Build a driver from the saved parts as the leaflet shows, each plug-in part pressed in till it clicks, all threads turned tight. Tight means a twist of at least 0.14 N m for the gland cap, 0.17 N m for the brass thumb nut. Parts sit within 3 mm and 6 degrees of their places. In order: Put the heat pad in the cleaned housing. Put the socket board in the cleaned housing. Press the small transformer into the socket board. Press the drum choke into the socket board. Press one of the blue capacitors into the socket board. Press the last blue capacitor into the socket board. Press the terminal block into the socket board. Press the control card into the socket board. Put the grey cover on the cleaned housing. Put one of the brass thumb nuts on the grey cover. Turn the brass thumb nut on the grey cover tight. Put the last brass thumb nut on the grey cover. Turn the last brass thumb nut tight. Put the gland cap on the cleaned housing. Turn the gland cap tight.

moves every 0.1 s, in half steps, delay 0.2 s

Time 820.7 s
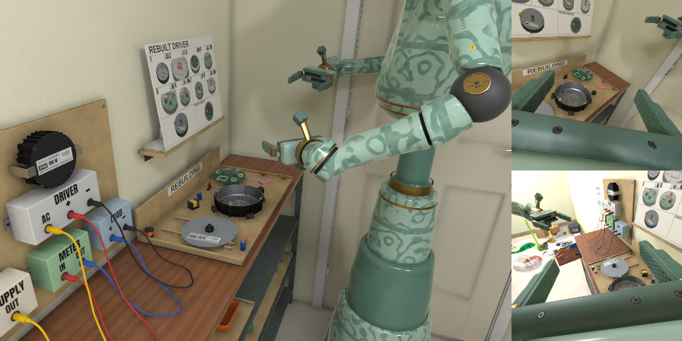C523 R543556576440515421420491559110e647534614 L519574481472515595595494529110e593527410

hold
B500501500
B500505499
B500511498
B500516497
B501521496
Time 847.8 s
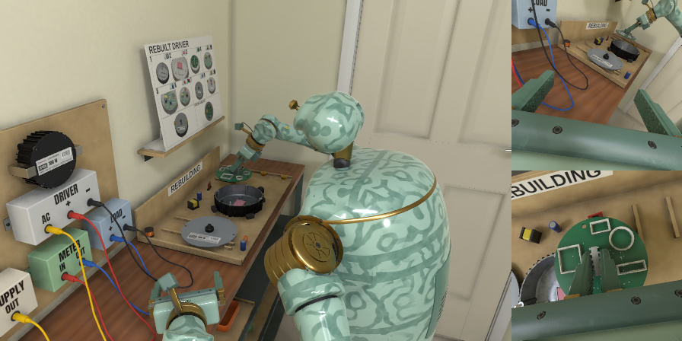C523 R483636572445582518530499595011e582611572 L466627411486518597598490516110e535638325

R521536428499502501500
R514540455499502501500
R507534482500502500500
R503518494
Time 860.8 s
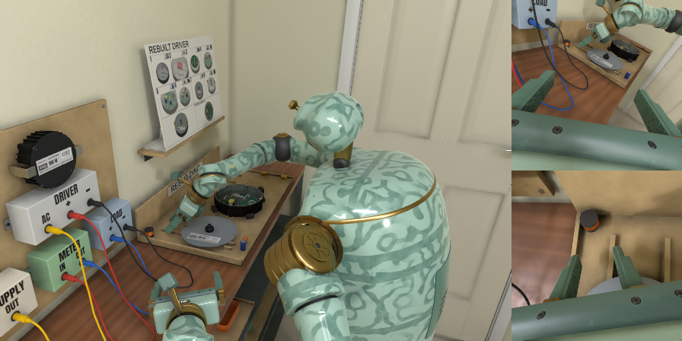C523 R435653499439579506510500600044e523602544 L466627411486518597598490516110e535638325

R463482509500518500500
R483490508500508500500
R496496504
hold
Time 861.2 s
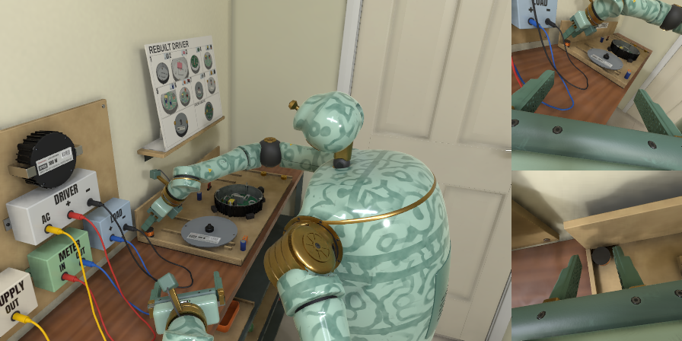C523 R422650499442579519530500595044e513600529 L465627410486518597598490516110e535638325

hold
R497516506
R494530508501502501500e500510497
R497536506e500504497
R500530503e501506499
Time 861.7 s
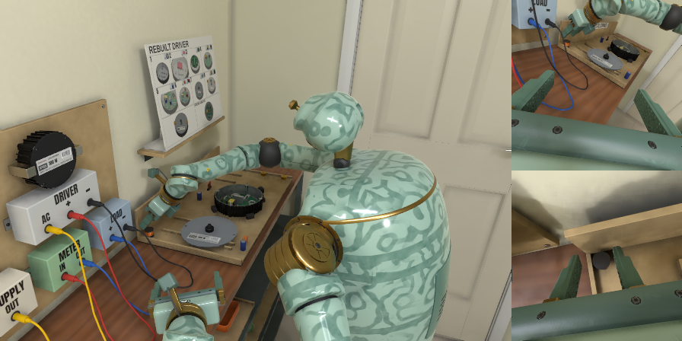C523 R421651500442579520532500595044e513601528 L466627410486518597598490516110e535638325

R501518501e500508500
R501506499e500504500
Re501500501
R501498499499500501471
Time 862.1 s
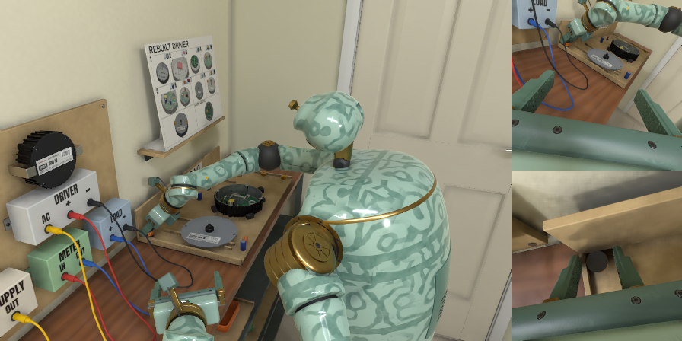C523 R420657501442579521533499594044e513603528 L466627410486518597598490516110e535638325

hold
hold
hold
hold
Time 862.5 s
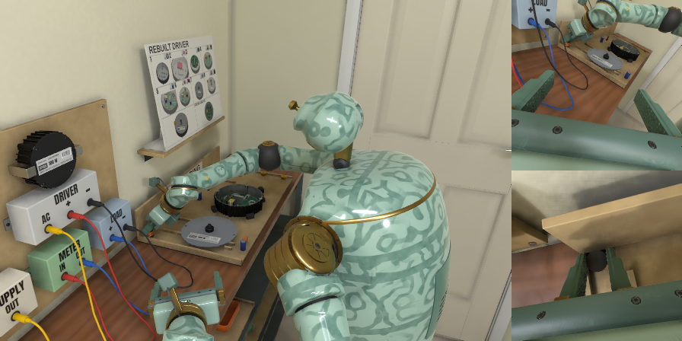C523 R420658501441578521533500594027e513603528 L466627410486518597598490516110e535638325

hold
R507486499
R521474496501500501500
R551466497501500504500
R578466501503498506500
R591466520503498508500
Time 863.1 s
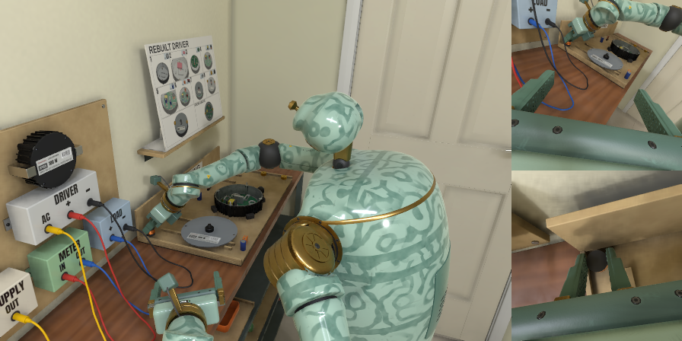C523 R422655500441578521533500594026e513601530 L465627411486518597598490516110e535638325

R592468535503498508500
R588470551503496506500
R582472562503496503500
R574476574503494503500
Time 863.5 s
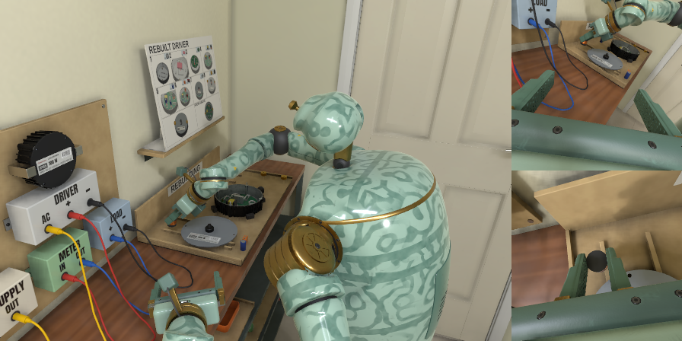C523 R438649503436574521532500595026e524594545 L466627410486518597598490516110e535638325

R569478581501492501500e598490566
R564482586500492500500e605492559
R559486588499490499500e610498551
R557490590500490497500
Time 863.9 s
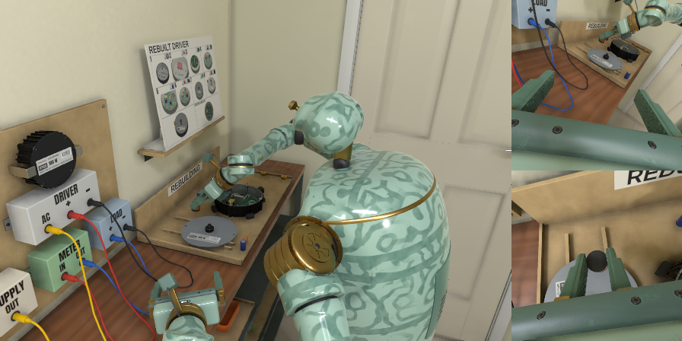C523 R456642520433572519527500596026e543591561 L465627411486518597598490516110e535638325

R557496593500488494500
R555502592500488492500
R555506589500488492500
R558512583500488492500
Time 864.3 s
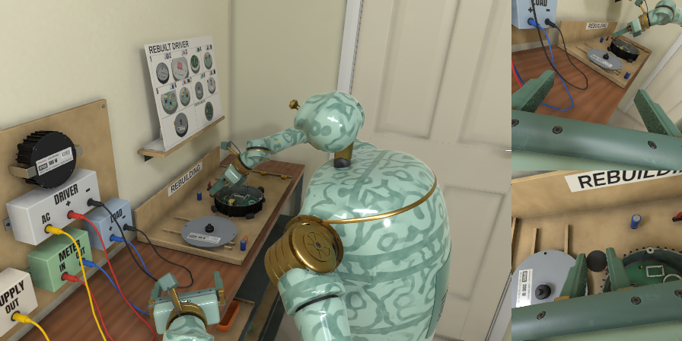C523 R469640539433573513519500598026e566592570 L466627410486518597598490516110e535638325

R557518574499488493500
R545520551499492493500
R531518531500496494500
R516510513
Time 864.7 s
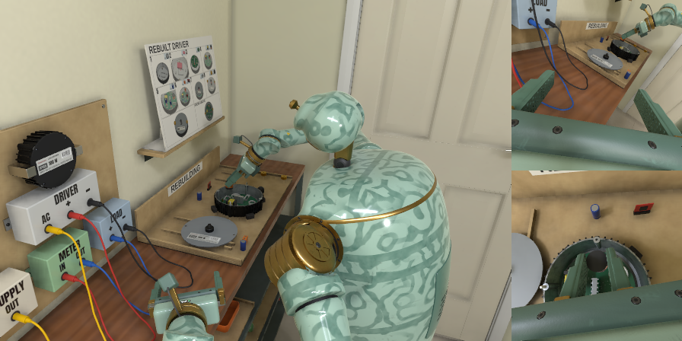C523 R479642556436577507511500599026e585595573 L466627411486518597598490516110e535638325

R506502503
hold
R500498500500498500500
Re500492500
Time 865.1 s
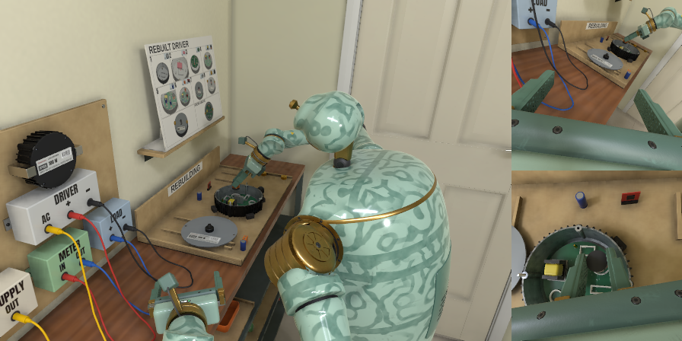C523 R485646561438579505508500600026e589596572 L466627411486518597598490516110e535638325

hold
hold
R501516499
R501532499499500499500
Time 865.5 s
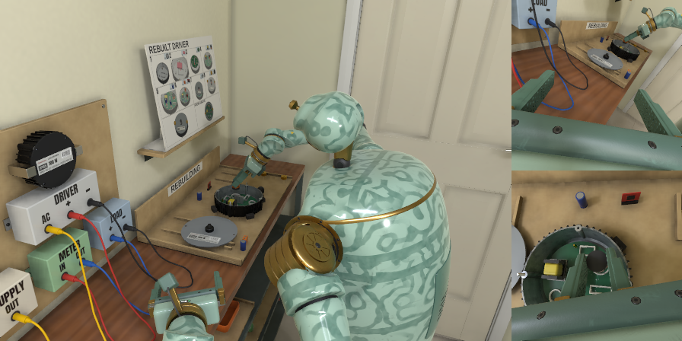C523 R485646562438579505507500600026e589595572 L466627411486518597598490516110e535638325

R501534499
R501530499
R501526499
R501526499
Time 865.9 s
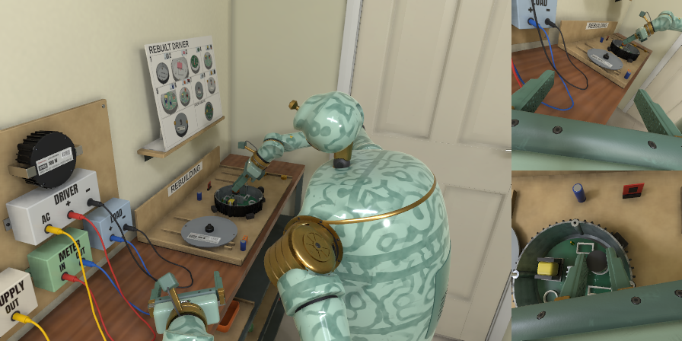C523 R485650561439579504507500600026e589596573 L466627411486518597598490516110e535638325

R501528499
R501536499
R500538500
R501534499
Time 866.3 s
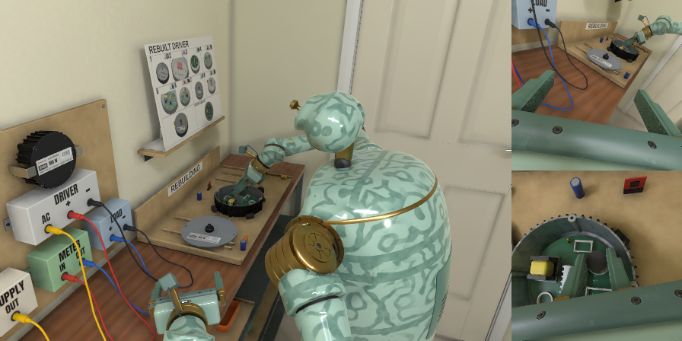C523 R485654561437578505507500600026e589598573 L466627410486518597598490516110e535638325

R501522499
R501510499
R501498499499500493500
R501488499 L500498500
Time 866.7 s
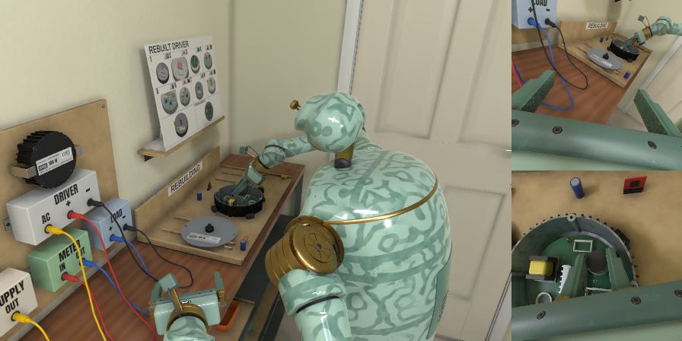C523 R485654561437577505507500600026e589599573 L466627410486518597598490516110e535638325

R501486499
hold
hold
hold
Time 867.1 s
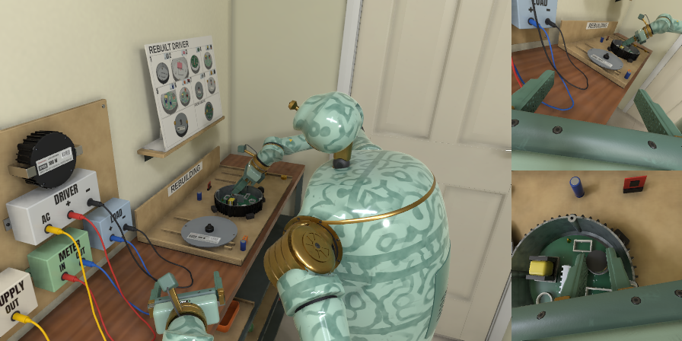C523 R485653561439579505507500600026e588598573 L465627410486518597598490516110e535638325

R500504500
R500510500500500500510
R501508499500500500508
R501502499
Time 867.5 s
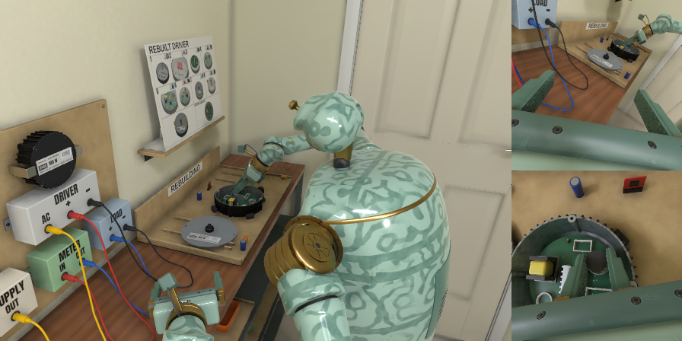C523 R485653561439579505507500600026e588598573 L466627410486518597598490516110e535638325

hold
hold
hold
R501484499
R501468493499498501500
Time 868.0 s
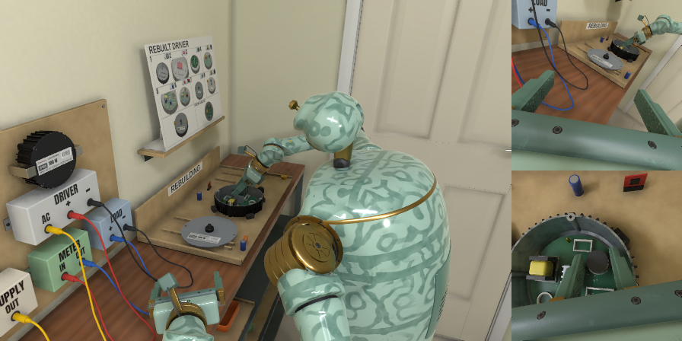C523 R485654561439579505507500600034e588598573 L466627410486518597598490516110e535638325

R506462469500488503500e510482499
R511464443500478503500
R514468418500466506500
R514476401499456507500
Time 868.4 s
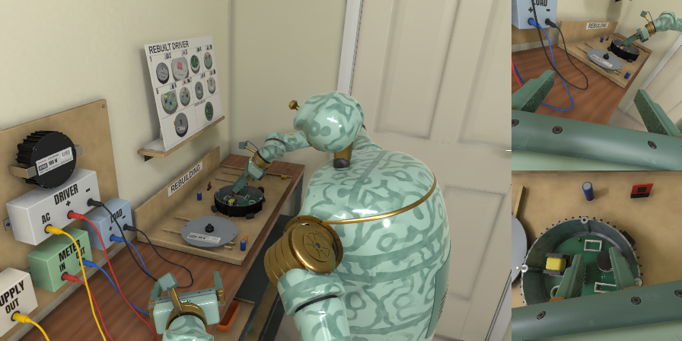C523 R486648557438578501501500600034e589596572 L466627410486518597598490516110e535638325

R513486394497450508500
R513494391497446508500
R511500390496444510500
R508504390494442511500
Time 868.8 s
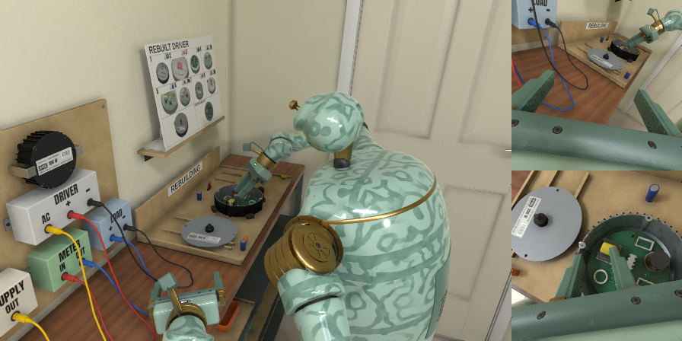C523 R489644536437575479469500595034e591595572 L466627410486518597598490516110e535638325

R507508391493440510500e458506503
R507512391492442508500
R507516391490444507500
R507516391490446507500
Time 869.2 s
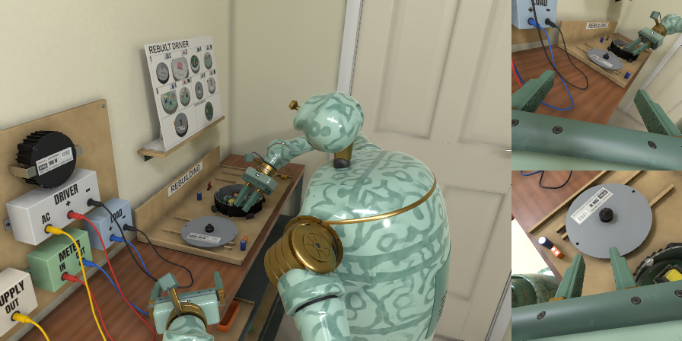C523 R491645512447569451432500573034e585597573 L466627410486518597598490516110e535638325

R507516400490452507500
R508514409492460506500
R508510432494472503500
R507504456496484501500
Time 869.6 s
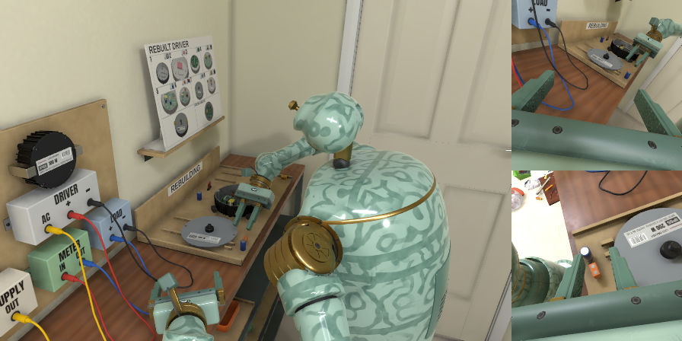C523 R493648490466563430410500543034e571602572 L465627410486518597598490516110e535638325

R504502479497492500500
hold
hold
hold
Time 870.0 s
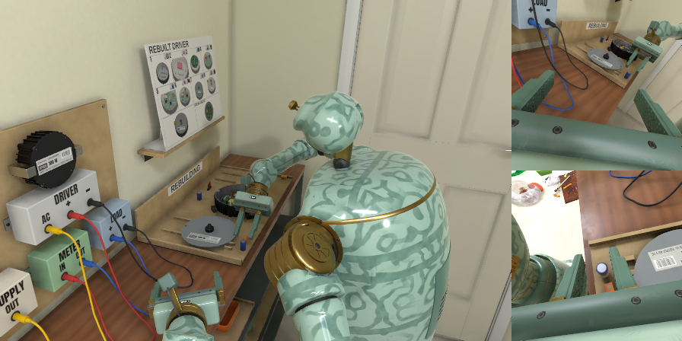C523 R494649482474560425406500533034e563605570 L466627410486518597598490516110e535638325

R499508501
R497520500
R497528500
R499532501
R501530501
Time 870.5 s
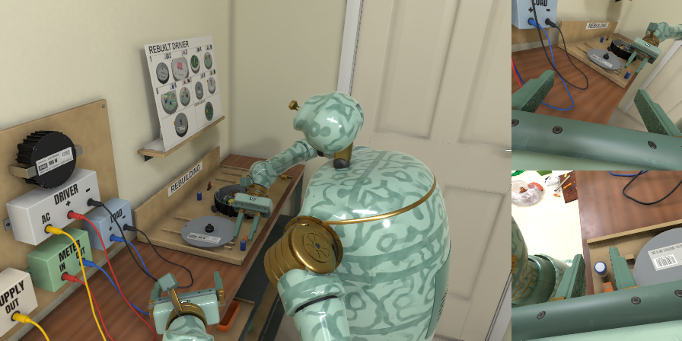C523 R494650482474560425406500533034e563606570 L466627410486518597598490516110e535638325

R501522501
R500512500
hold
hold
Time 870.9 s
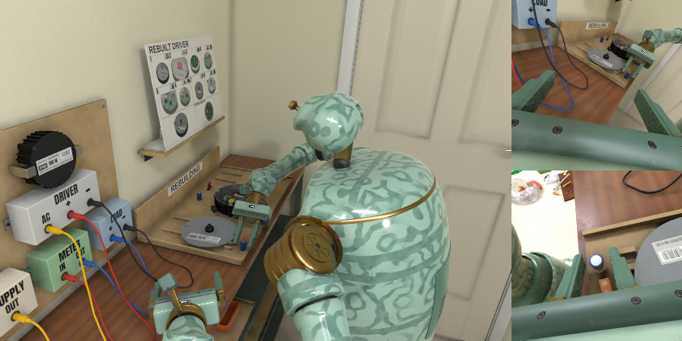C523 R494657482474560425406500533034e562610569 L466627410486518597598490516110e535638325

R501498499500500500473
hold
hold
hold
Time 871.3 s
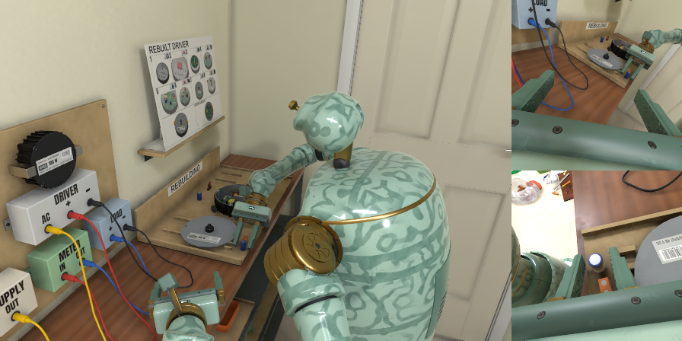C523 R494658482474560425406500533030e562610569 L466627410486518597598490516110e535638325

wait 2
R500482503500502500500e503484503
R500464508500506500500e507470504
R496450533503514500500e530468510
R492444559503522500500e548466511
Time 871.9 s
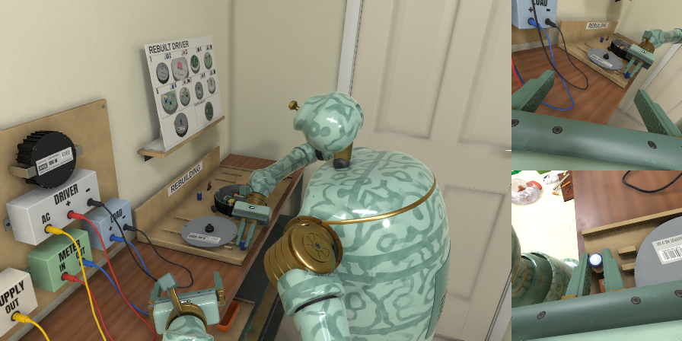C523 R494657482473560425406500534016e562609569 L465627410486518597598490516110e535638325

R492450582501526499500
R493458595501530499500
R496468603501530499500
R499474606501530499500
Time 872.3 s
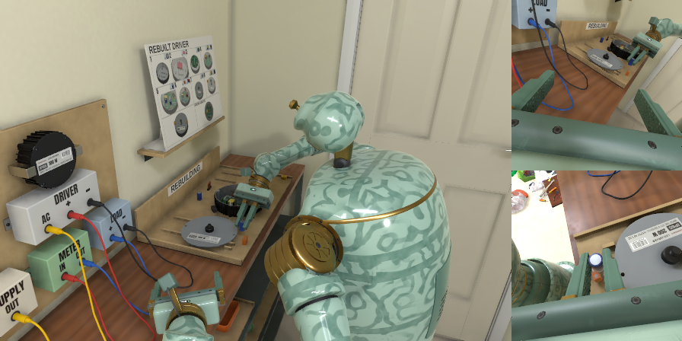C523 R492647491465562430411500545016e572602572 L466627410486518597598490516110e535638325

R504484606500528500500
R507496606499526501500
R510510598497520503500
R510524586499516504500
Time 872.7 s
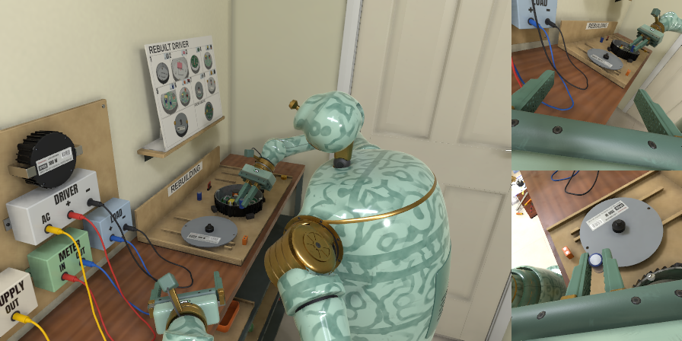C523 R491640517449562441424500565016e588600573 L465627410486518597598490516110e535638325

R509528562500512503500
R506524537500508500500
R503512517500504500500
hold
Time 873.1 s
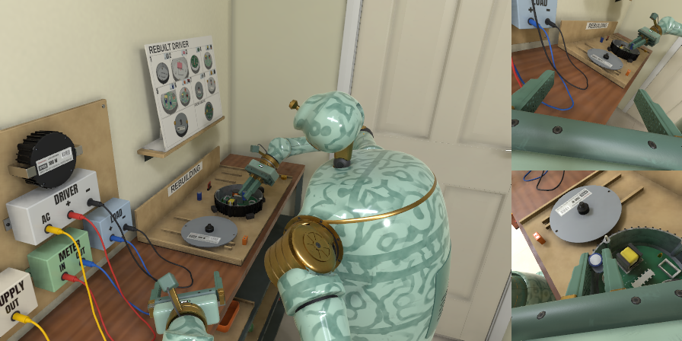C523 R493644534441560446433500574016e597602572 L466627410486518597598490516110e535638325

R500500500
hold
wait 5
R499514499
R499530499499500499500
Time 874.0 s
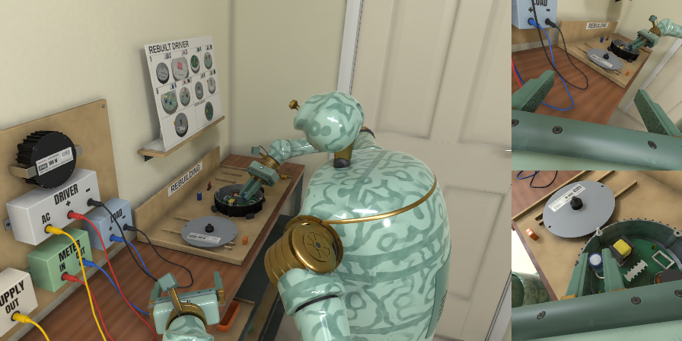C523 R493646538439560448435500576016e598603571 L466627410486518597598490516110e535638325

R499534499
R500528500
R500524500
R501526501e496500501
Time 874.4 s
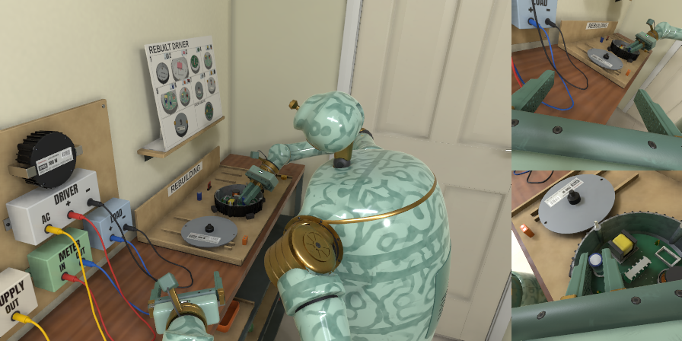C523 R493651537440560447435501576016e597604572 L465627410486518597598490516110e535638325

R501526501
R501530501
R501532501
R501530501
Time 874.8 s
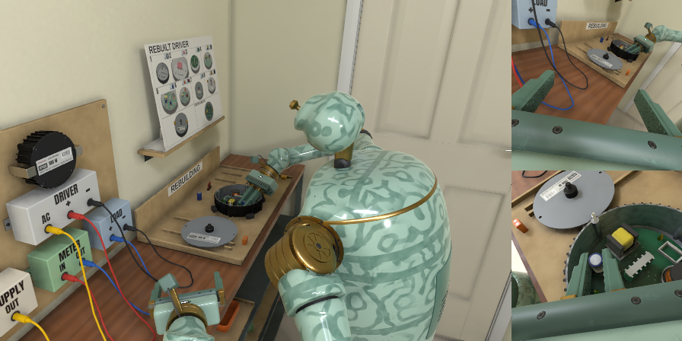C523 R493655537440560448435500576016e596604572 L466627410486518597598490516110e535638325

R500518500
R500506500
R500494500
R501486499
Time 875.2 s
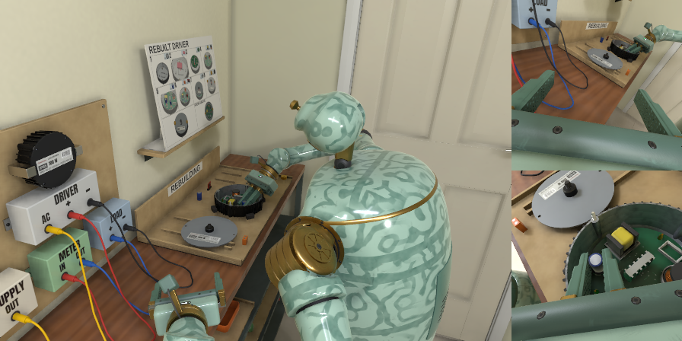C523 R493655537440561448435500576016e595604572 L466627410486518597598490516110e535638325

R501484499
hold
hold
hold
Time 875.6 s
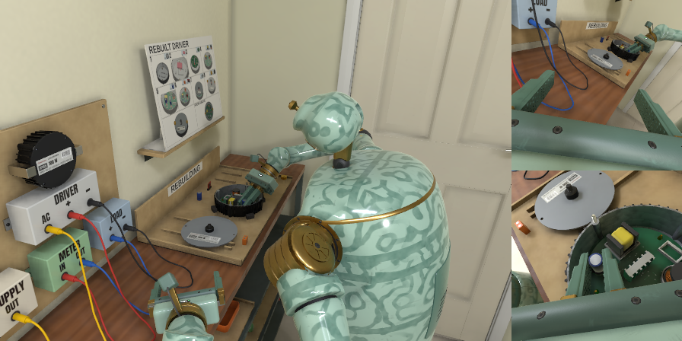C523 R493653537440560447435501576016e596604572 L465627411486518597598490516110e535638325

R501504501
R500512500501500501510
R500510500500500500508
R501502501500500500500
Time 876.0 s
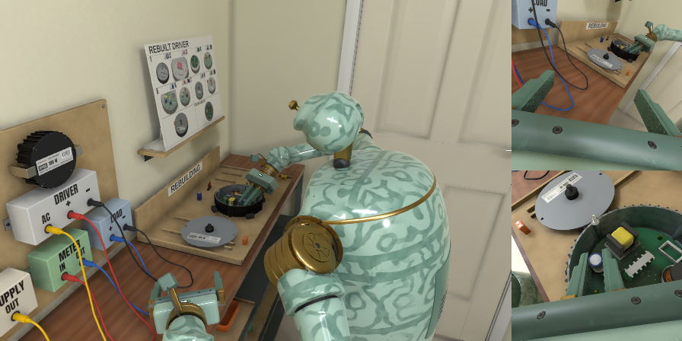C523 R493653537440560447435501576016e596604572 L466627410486518597598490516110e535638325

hold
hold
hold
R501484499
R497466500500504500500
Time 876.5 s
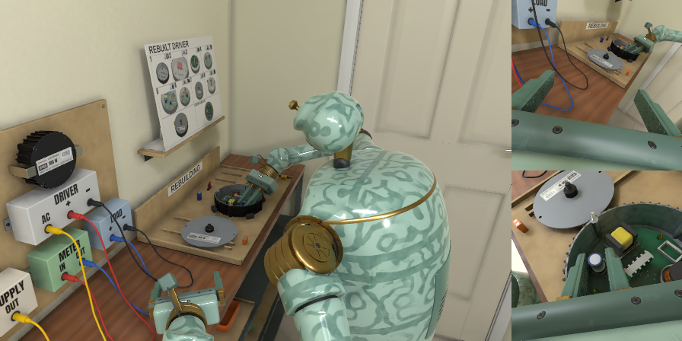C523 R493655538440560447435501576024e596604572 L466627410486518597598490516110e535638325

R479450510501518499500
R458444520503532497510
R438454531504546493500
R426472537504556490500
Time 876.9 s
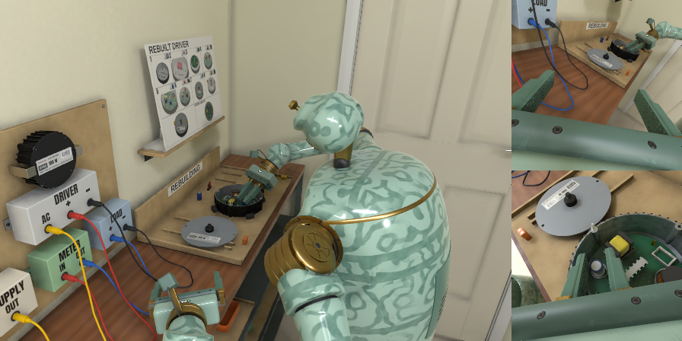C523 R491648538437561451439501579025e596602572 L466627410486518597598490516110e535638325

R422490541504560490500
R424506542503560489500e419474501
R425516544501560487500
R426520545501558484500
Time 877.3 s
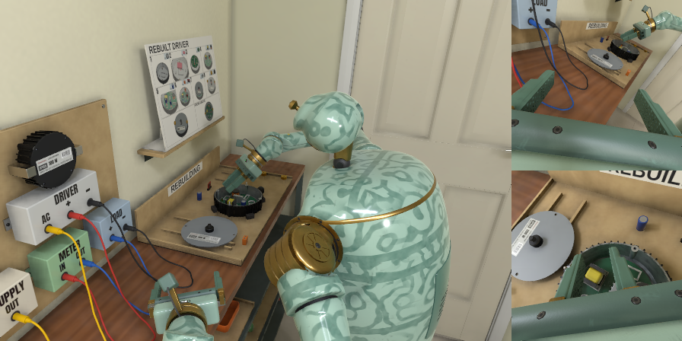C523 R476642546429567479473501596034e585597573 L466627410486518597598490516110e535638325

R428524547500554483500
R434524544499548484500
R451520533500536489500
R467516521499522493500
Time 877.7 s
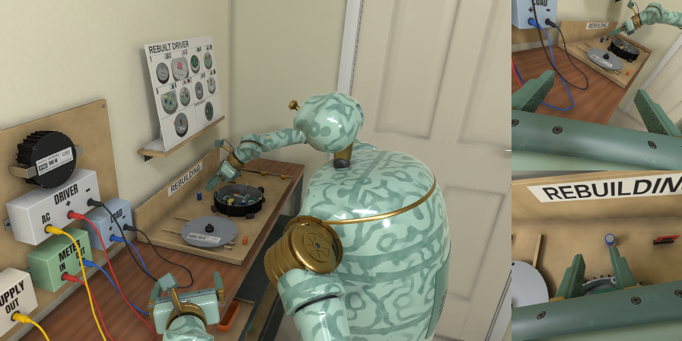C523 R459646555434575509514501599034e564594570 L466627410486518597598490516110e535638325

R486510511499510496500
R497504503
hold
hold
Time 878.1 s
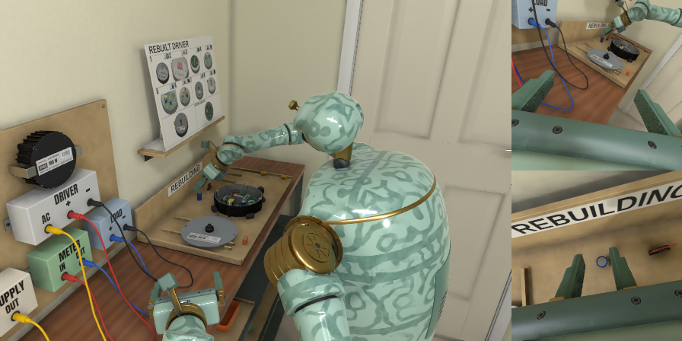C523 R451650560442579519532501595034e553594566 L465627410486518597598490516110e535638325

R500508503
R500520506
R501528504500502500500
R501532501
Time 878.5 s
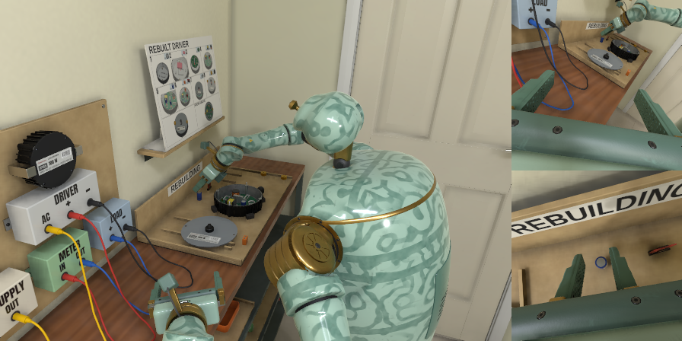C523 R451651561442579520532500595034e553594566 L466627410486518597598490516110e535638325

R500530500
R500522500e496504499
hold
R501502499
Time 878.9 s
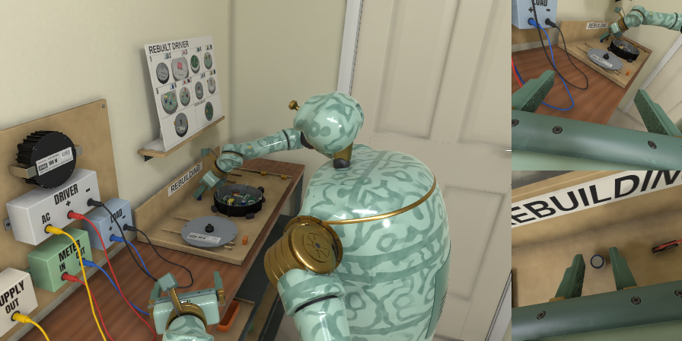C523 R451658561442579520533500594034e552598566 L465627410486518597598490516110e535638325

R501500499
R500500500500500500473
hold
hold
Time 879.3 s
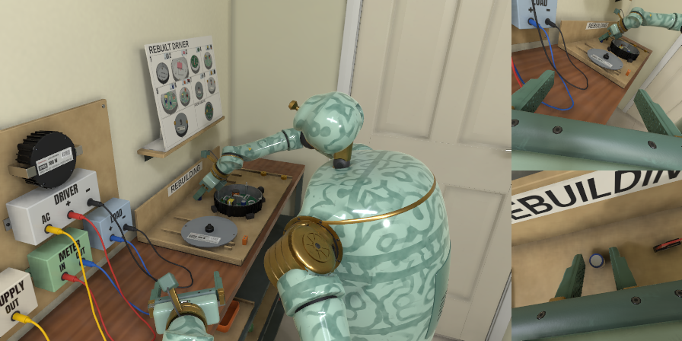C523 R451658561442579520533500594034e552598566 L466627410486518597598490516110e535638325

hold
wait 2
R506482500
R511466500500498500500
R530446496501496499500
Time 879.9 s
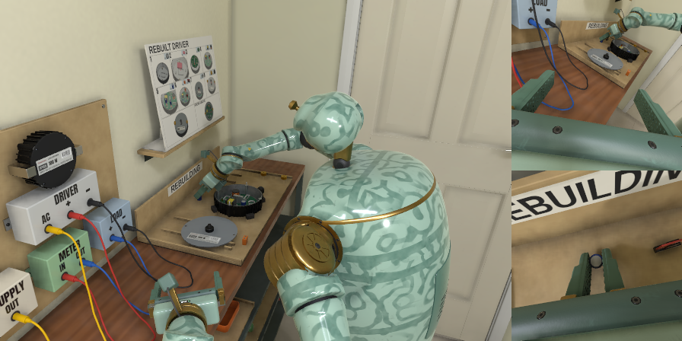C523 R451658561442579520533500594016e552598566 L465627410486518597598490516110e535638325

R549436493500494497500
R568434489499490499500
R581442484499488499500
R589458479500488497500
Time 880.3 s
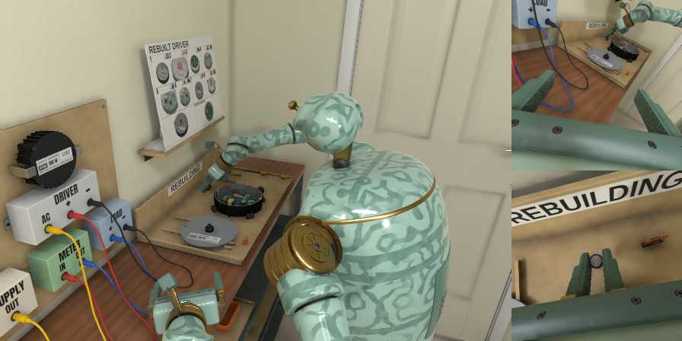C523 R455650561442579519531499595016e558592568 L465627410486518597598490516110e535638325

R593472472500486497500
R596492469500484500500e593504506
R596512469500484500500e595514501
R588528472500484500500e588524497
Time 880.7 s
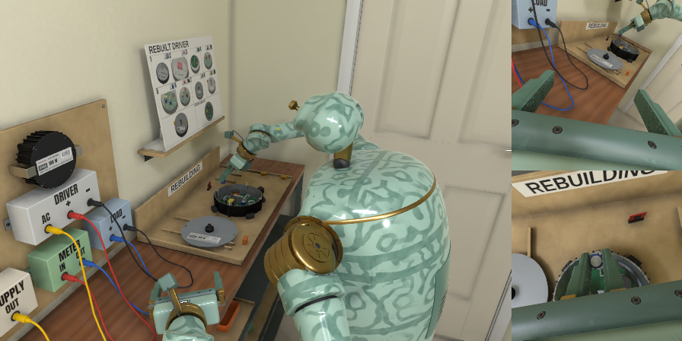C523 R476638556441580513522499598016e577589572 L465627410486518597598490516110e535638325

R576538475500486500500e578524493
R557534483499490501500
R538524490499494501500
R518514496
